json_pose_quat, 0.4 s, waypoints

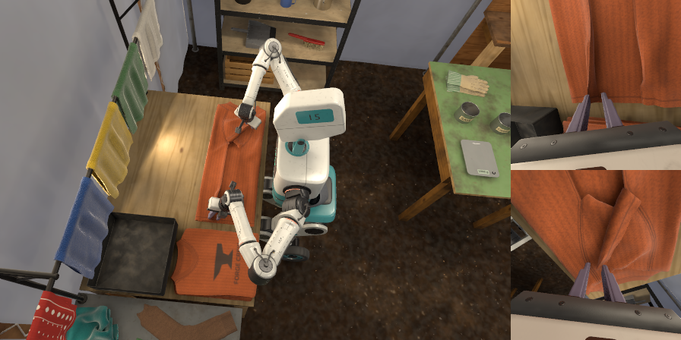R 280 -268 839, -8 -38 -92, 86 -50 13, 28. L 391 249 834, 33 1 -94, -94 -1 -33, 28. Base. Camera 239 747 2304, -1 -46 -89, -99 -9 6
{"right": {"position": [0.280, -0.268, 0.839], "rotation": [0.149, 0.856, 0.478, -0.131], "gripper": 0.028}, "left": {"position": [0.391, 0.249, 0.834], "rotation": [0.122, -0.702, 0.692, -0.117], "gripper": 0.028}, "base": [0.000, 0.000, 0.000]}

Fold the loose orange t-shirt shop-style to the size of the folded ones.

{"right": {"position": [0.277, -0.264, 0.861], "rotation": [0.083, 0.858, 0.492, -0.119]}, "left": {"position": [0.383, 0.248, 0.855], "rotation": [0.063, -0.709, 0.700, -0.057]}}
